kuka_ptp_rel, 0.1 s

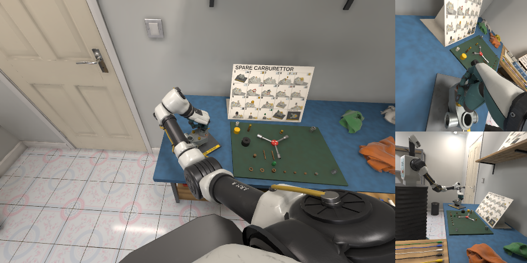R joints 40 -7 58 -42 -106 99, 539 -278 101, 1 1 -100, -23 -97 -1, 0, tips 17 36 106, 19 57 108, 7 43 70, -10 40 62, -21 39 56. Torso joints 395. Base. Head -26 49. Camera 68 -36 694, 58 -28 -76, -43 -90 0

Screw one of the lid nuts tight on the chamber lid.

PTP_REL {A1 1.92, A2 0.29, A3 -3.31, A4 1.83, A5 -1.34, A6 4.59}
SET_thumb({thumb_x -0.5, thumb_y -2.6, thumb_z 1.0})
SET_index({index_x -0.8, index_y 2.4, index_z 2.1})
SET_middle({middle_x 0.0, middle_y 0.0, middle_z 1.1})
